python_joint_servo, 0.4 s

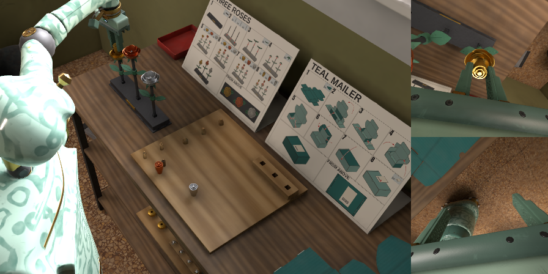R joints 95 57 -77 91 131 -124 77, 521 -355 226, 0 0 -100, 0 -100 0, 110. L joints 132 104 -109 61 118 -120 -143, 236 766 183, 1 1 -100, -62 79 0, 23. Torso joints 295. Base. Camera 312 -566 1127, 11 67 -73, 99 -17 -1
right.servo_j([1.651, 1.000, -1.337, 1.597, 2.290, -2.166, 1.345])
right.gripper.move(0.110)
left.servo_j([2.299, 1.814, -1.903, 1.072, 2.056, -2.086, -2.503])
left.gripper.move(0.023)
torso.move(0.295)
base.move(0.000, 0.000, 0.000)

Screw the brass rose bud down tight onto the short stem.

right.servo_j([1.653, 1.000, -1.337, 1.597, 2.291, -2.168, 1.346])
left.servo_j([2.236, 1.802, -1.870, 1.066, 2.071, -2.073, -1.962])
left.gripper.move(0.035)
